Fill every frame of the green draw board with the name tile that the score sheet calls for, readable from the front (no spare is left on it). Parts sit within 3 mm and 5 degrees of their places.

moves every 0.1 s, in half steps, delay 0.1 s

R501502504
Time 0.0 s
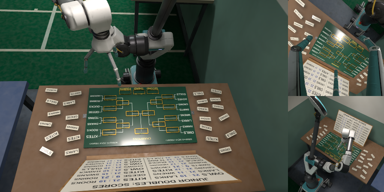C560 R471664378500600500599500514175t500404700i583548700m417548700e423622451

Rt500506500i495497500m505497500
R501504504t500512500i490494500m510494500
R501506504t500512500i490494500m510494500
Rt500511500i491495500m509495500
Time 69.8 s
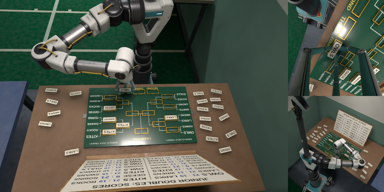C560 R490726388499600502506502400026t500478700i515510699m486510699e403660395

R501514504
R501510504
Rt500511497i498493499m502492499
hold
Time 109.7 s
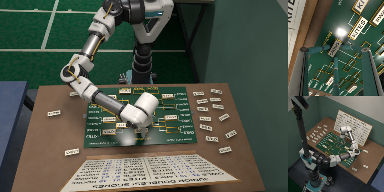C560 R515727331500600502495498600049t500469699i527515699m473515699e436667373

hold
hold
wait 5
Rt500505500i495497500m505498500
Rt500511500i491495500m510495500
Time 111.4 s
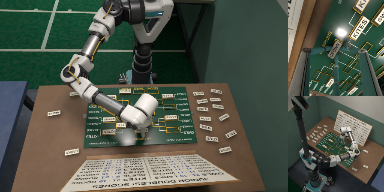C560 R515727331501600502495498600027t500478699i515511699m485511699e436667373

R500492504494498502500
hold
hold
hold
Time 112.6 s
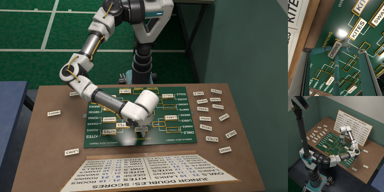C560 R514725331500600500495500600026t500478699i514511699m487511698e436666373

R503512501
R501514502500500500500
R501516504
R501516504
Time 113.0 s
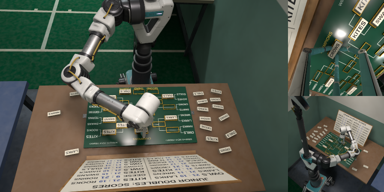C560 R514727331498600502494498600026t500478699i514511699m487511698e437667372

hold
hold
hold
hold
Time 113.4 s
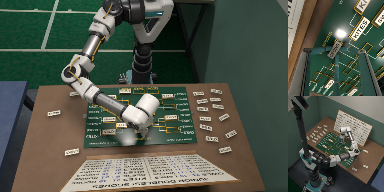C560 R515728331499600502494498600025t500478699i513511698m488511698e437667373

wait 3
Rt500508498i497495499m502495499
Rt500501499i504499500m496499500
Rt500494500i511503501m489503501
Rt500492500i513504501m487504501
Rt500493500i512504501m487504501
Rt500497500i505502500m493503501
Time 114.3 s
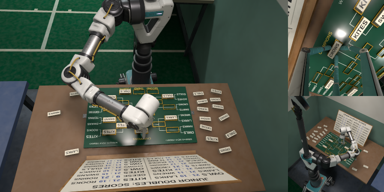C560 R514729331498600502494498600040t500472699i522513699m479513699e437668373

Ri501501500m498501500
Ri499500500m501500500
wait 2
R502498499511502500500
R502496495523504500500
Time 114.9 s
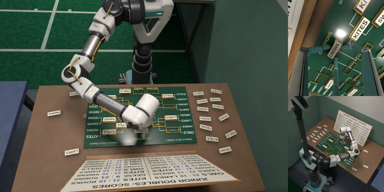C560 R514729331498600502494498600049t500469699i526515699m473515699e437667373

R503494490532504501500
R503494490534504500500e549488482
R500496496523504500500e539486483
hold
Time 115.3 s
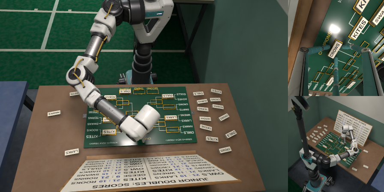C560 R515728330499598520496480598049t500469699i526515699m473515699e443667371

R501498504
R501500504500500500500
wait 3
Rt500505500i495497500m505497500
Rt500511500i491494500m509495500
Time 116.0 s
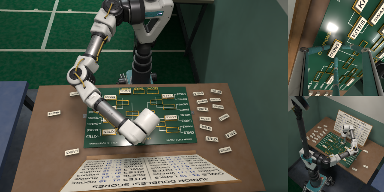C560 R514727330499597523497477597049t500469699i526515699m473515699e444665370

Rt500512500i490494500m510494500
Rt500511500i490494500m510494500
Rt500502499i497498499m503498499
Rt500505497i495495497m505495497
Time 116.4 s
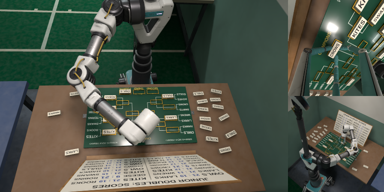C560 R515727330499597523497477597030t500478700i518511700m482512700e444665370

R501496504t500506497
R501488504t500511498i493493498m507493498e511488494
R501480504492500501500t500510498i492494498m507494498e497476497
R501482508480498499500e479472502
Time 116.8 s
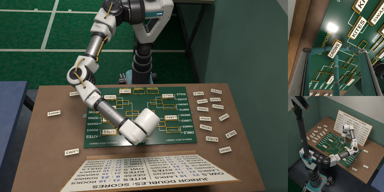C560 R515727330499597523497477597027t500478699i516511699m484511698e444665370

R499484513467498498500
R500488517461496498500i497494498
R499490515467496498500i496494498
R502494510480498499500
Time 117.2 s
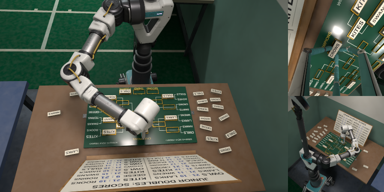C560 R514724331499600508496492600024t500478700i512511699m487511698e437660371

hold
hold
hold
hold
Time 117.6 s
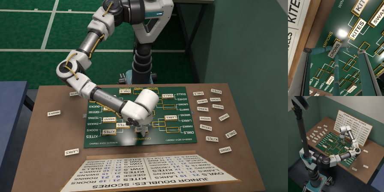C560 R514723331500600499495501600024t500478700i512511699m487511698e434660372

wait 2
R501510504
R503518501501498502500
R503522501
R503518501
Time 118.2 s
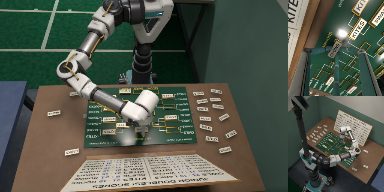C560 R514725331499600499494501600024t500478700i512511698m487511698e434660372

R501516504
R501514504
hold
R501506504
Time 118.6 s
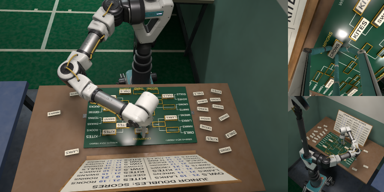C560 R514728331499600499494501600024t500478700i512511698m487510698e435661372

hold
hold
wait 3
Rt500505499i498497499m502497499
Rt500501500i500500501m500500501
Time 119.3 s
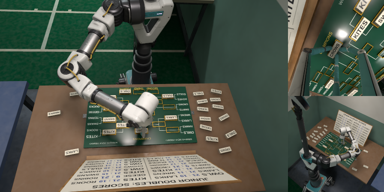C560 R514728331499600499494501600024t500478700i512510698m487510698e435662372

Rt500499500i501500500m499500500
Rt500498500i502501500m498501500
Ri502501499m498501499
Rt500498500i503501500m497501500
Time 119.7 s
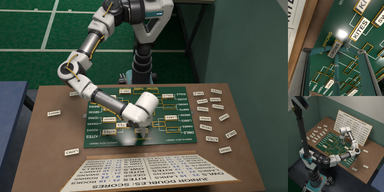C560 R514728331499600499494501600027t500476700i513511699m486511699e435662372

Rt500493499i510504500m491504500
Rt500494500i511503501m491503501
Rt500497500m492502501
hold
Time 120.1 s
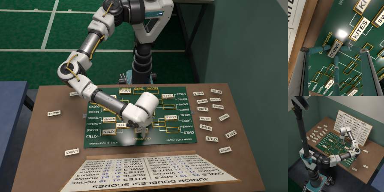C560 R514728331499600499494500600043t500470699i522515699m478515699e435662372

Ri502500500
hold
hold
R501478502
R501456502
